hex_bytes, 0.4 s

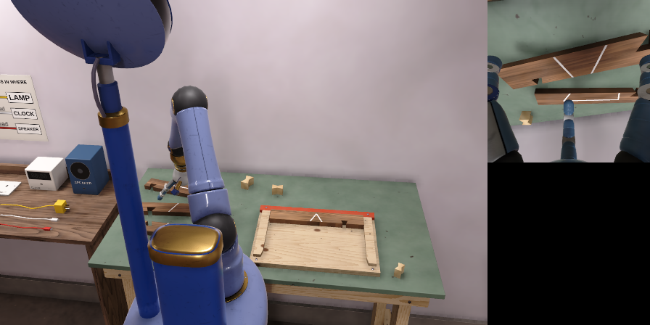R -229 978 1459, 2 96 29, -67 -20 71, 140, tips 0 -103 134, 92 54 132, -21 12 146. Base. Camera 1051, -2 50 86, 100 3 0

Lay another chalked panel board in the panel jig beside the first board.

9208B38F080D80B58803C800800800800800800800800800800800800
